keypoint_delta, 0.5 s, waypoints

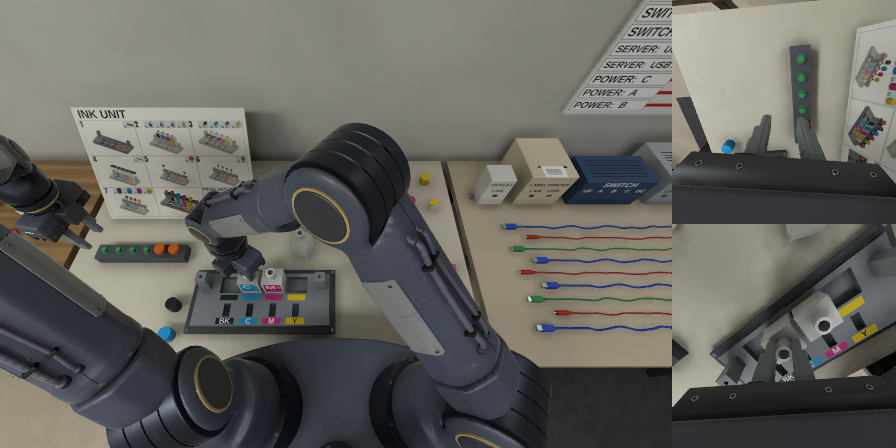R -201 650 285, 0 100 0, 85 0 -53, 18. L -525 570 335, 0 100 0, 17 0 99, 32. Base. Head 0 57. Camera 1544, 0 84 54, 100 0 0

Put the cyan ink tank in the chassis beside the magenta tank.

R500504501490501507514501492 L500500500 B500500500
